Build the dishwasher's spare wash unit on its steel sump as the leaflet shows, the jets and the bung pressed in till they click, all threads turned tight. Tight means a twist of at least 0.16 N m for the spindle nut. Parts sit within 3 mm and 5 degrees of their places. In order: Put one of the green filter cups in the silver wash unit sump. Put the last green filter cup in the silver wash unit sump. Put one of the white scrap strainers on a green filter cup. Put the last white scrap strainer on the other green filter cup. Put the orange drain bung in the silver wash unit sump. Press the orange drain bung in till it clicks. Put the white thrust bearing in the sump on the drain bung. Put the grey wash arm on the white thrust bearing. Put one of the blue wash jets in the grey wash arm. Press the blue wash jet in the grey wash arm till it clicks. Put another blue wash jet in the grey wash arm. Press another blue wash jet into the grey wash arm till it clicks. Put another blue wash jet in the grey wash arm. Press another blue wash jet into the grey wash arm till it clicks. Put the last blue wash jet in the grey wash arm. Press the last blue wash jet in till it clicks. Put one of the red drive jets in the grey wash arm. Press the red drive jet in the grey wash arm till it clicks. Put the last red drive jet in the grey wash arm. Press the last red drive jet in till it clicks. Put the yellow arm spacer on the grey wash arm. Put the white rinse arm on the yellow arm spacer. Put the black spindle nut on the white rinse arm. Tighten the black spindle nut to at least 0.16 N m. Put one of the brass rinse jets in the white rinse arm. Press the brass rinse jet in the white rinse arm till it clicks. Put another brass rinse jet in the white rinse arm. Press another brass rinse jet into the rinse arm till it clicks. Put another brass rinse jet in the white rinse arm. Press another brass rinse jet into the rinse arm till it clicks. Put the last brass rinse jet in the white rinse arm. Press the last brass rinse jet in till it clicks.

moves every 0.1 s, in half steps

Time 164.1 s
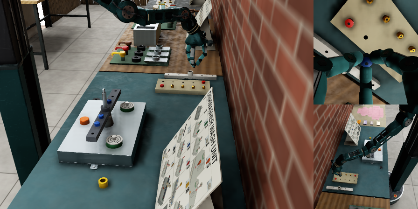C530 R544648609500600500401500485013t500486652i513508652m487507652e466581582

R500474500e504456501
hold
hold
hold
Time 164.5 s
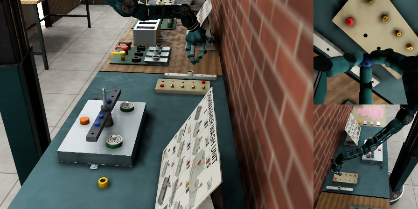C530 R544646609500600500401500485013t500486652i513508652m487507652e467575582

hold
hold
R498488489500504500500
R496476475499508502500i488492493
